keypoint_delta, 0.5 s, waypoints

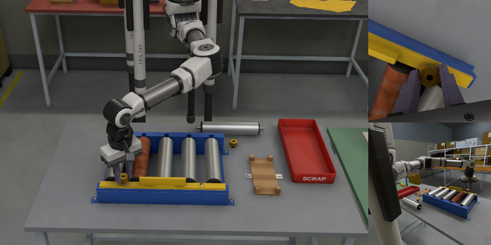R -170 887 1019, 0 100 0, -80 0 -60, 27. Base. Camera 989, 1 56 83, 100 -1 0

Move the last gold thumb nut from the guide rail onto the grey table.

R499497501459499489544499507 B500500500
